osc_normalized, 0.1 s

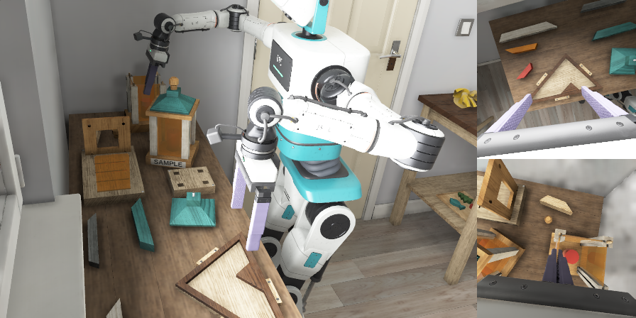R 515 -417 160, 26 4 -96, 15 -99 0, 2. L 344 499 235, 6 0 -100, 2 -100 0, 128. Base. Camera 553 1229 816, -21 -84 -49, -98 20 8

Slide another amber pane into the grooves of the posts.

[0.000, 0.000, -0.010, 0.000, 0.000, 0.000, 1.00, 0.000, 0.000, 0.000, 0.000, 0.000, 0.000, -1.00, 0.000, 0.000, 0.000]
